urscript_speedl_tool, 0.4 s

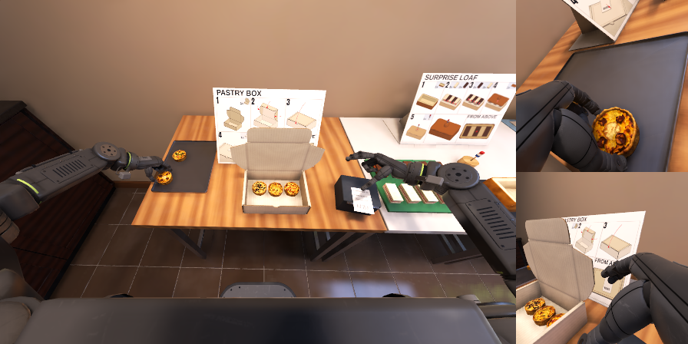R 300 417 315, -78 62 -4, -25 -26 93, 81, tips 13 -11 103, 20 89 104, 5 90 105, -8 34 56, -18 33 50. L -382 562 407, 11 99 -9, -66 0 -75, 33, tips 13 -7 105, 13 -70 105, 5 -36 59, -8 -34 53, -18 -33 48. Base. Head 0 53. Camera 587, 0 80 61, 100 0 0

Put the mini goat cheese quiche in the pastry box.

speedl(in_tool([0.000, 0.000, 0.000, 0.00, 0.00, 0.00]), a=5) # right
rq_move(0) # right
set_thumb([0.000, 0.000, 0.000]) # right
set_index([0.000, 0.000, 0.000]) # right
set_middle([0.000, 0.000, 0.000]) # right
set_ring([0.000, 0.000, 0.000]) # right
set_little([0.000, 0.000, 0.000]) # right
speedl(in_tool([0.142, -0.057, -0.107, -0.01, 0.00, 0.07]), a=5) # left
rq_move(197) # left
set_thumb([0.000, 0.000, 0.000]) # left
set_index([0.001, 0.003, 0.000]) # left
set_middle([0.000, 0.000, -0.007]) # left
set_ring([0.000, 0.000, -0.003]) # left
set_little([-0.002, 0.000, -0.005]) # left
set_base([0.000, 0.000, 0.000])
set_head([0.00, 0.00])
